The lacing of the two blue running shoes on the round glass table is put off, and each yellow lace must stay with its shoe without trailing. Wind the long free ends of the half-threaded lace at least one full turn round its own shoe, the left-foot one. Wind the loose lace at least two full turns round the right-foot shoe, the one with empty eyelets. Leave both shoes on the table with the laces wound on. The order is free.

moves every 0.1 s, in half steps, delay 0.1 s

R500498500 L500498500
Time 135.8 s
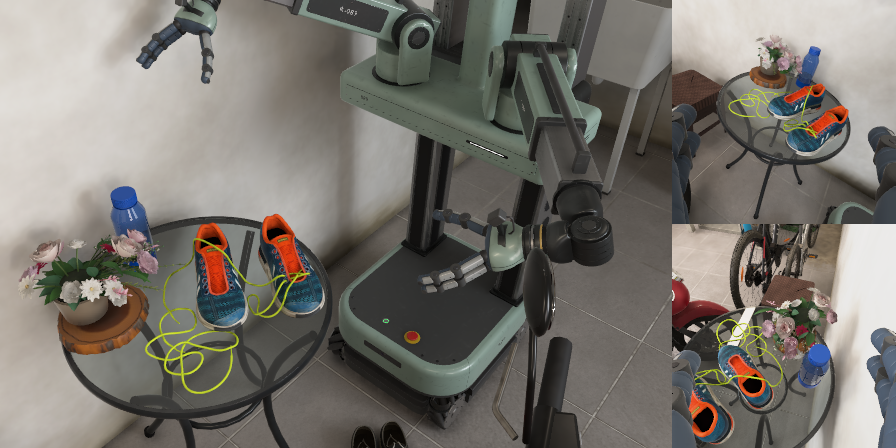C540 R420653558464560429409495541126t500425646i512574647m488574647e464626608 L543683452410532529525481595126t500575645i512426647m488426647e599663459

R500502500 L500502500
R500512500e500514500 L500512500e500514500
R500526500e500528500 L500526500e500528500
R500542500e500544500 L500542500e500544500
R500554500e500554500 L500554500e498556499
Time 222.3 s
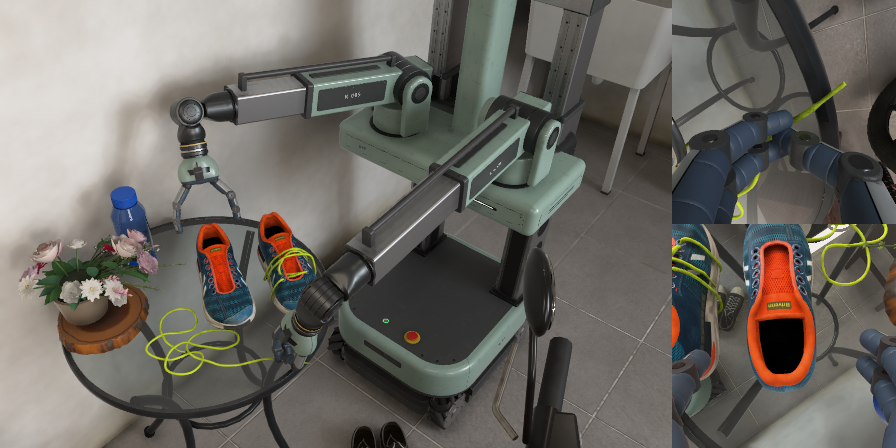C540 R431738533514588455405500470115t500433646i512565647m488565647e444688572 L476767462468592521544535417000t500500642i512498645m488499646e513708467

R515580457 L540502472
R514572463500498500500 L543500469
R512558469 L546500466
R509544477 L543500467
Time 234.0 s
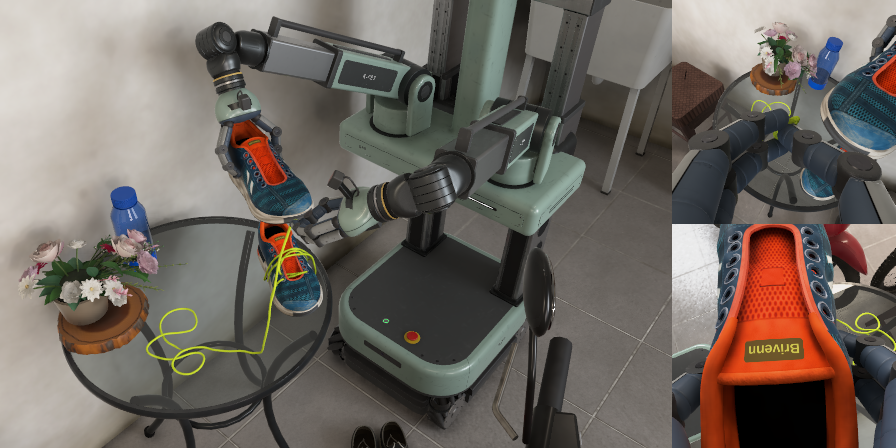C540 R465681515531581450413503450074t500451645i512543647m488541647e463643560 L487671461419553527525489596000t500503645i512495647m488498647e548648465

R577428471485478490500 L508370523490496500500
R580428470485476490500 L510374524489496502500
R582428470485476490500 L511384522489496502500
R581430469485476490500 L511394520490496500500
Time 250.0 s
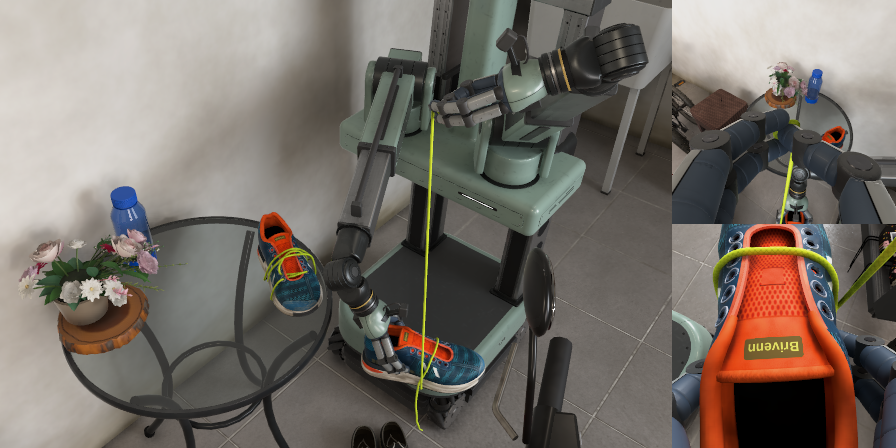C540 R538781477554582484475498403074t500451645i512542647m488541647e511726510 L540621461412544518520500598000t500504645i512496647m488498647e596610469

hold
hold
hold
hold
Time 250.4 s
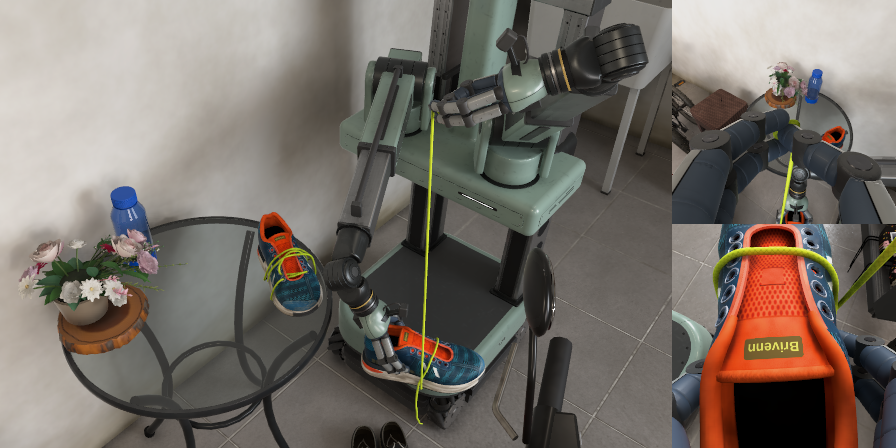C540 R538781477554582484475498403074t500451645i512542647m488541647e511726510 L540621461412544518520500598000t500504645i512496647m488498647e596610469

hold
hold
hold
hold
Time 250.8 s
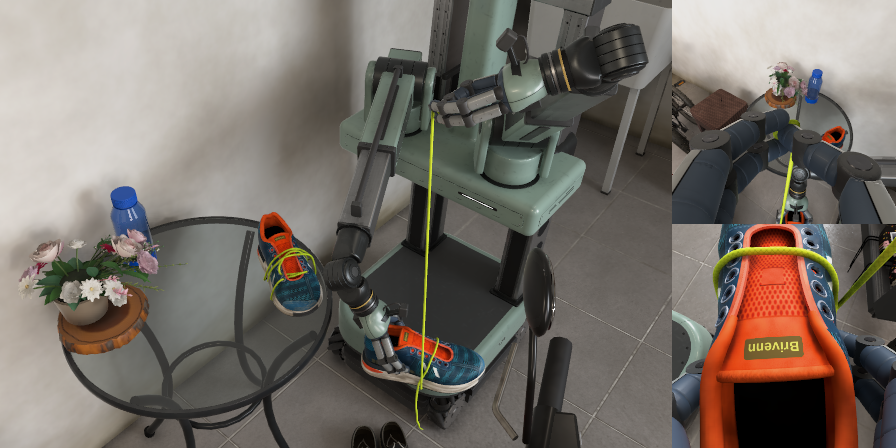C540 R538781477554582484475498403074t500451645i512542647m488541647e511726510 L540621461412544518520500598000t500504645i512496647m488498647e596610469

hold
R492488487500500497500 L506514519
R482478473500500493500 L512534538
R472462456498502489500 L519564560500498500500
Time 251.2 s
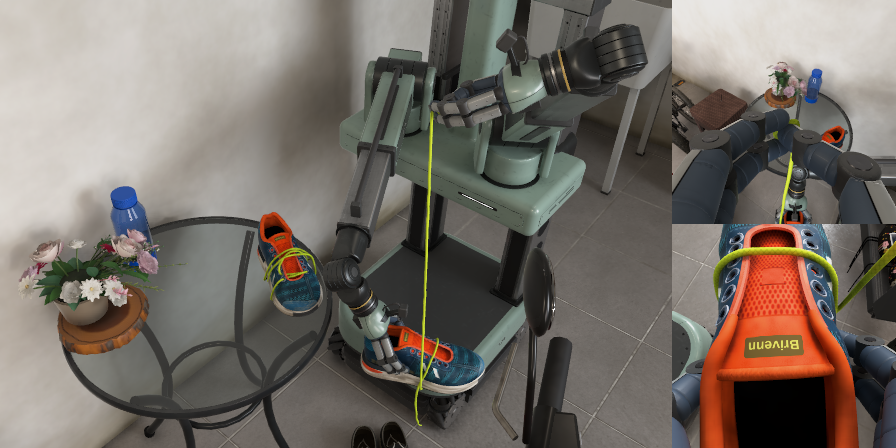C540 R537780475555582484475498403074t500451645i512543647m488541647e510725508 L541624463412544518520500598000t500504645i512496647m488498647e597612472

R466450447498502486500 L523586572
R466438447496502485500 L523604572
R470432452494502484500 L523614565500502500500
R473424462494504484500 L519622553501504498500
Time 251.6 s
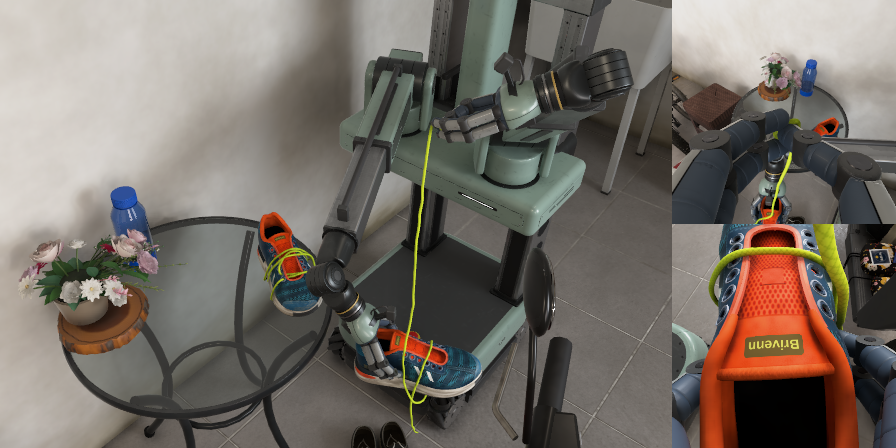C540 R532771466562577482474499403074t500451645i512543647m488541647e502720500 L545641475412544517519500598000t500504645i512496647m488498647e600629484

R476420471496504485500 L516626543501506498500
R477416477496506485500 L514630536500506497500t500487494i500511495m500511495
R477414484496508485500 L511630532500508497500t500485492i500513493m500513493
R479412488496508488500 L510632527500508497500t500483490i500515492m500514492
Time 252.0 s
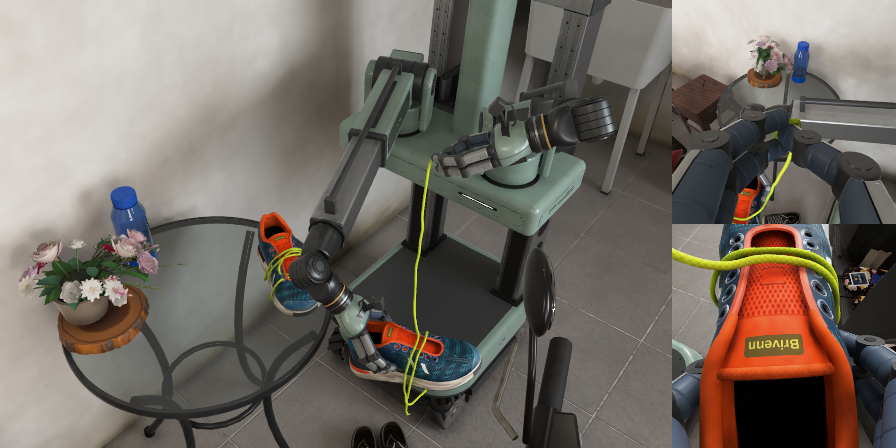C540 R528757461568571478471499404074t500451645i512543647m488541647e495711498 L547663482413544520523500597000t500503645i512496647m488498647e602649491

R480408491495508489500 L510632524500510497500t500481489i500517491m500516491
R481406492497508490500 L511634520498512496500t500479487i500518490m500518490
R481404492497508490500 L511632515498512496500t500478487i500519490
R485402494497508493500 L512632511499514494500
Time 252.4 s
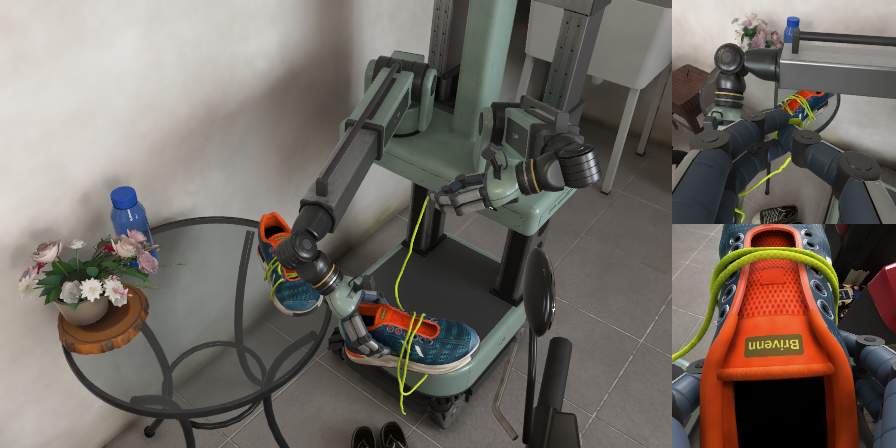C540 R525741459570566474466499406074t500451645i512543647m488541647e491700498 L549687485415545526529500596000t500503645i512496647m488498647e603668493

R487398494497508493500 L511634508499514494500
R491396496499508494500 L511634505498514496500
R491394499498508496500 L511634505498514496500
R493394503498508496500 L508634506498512496500
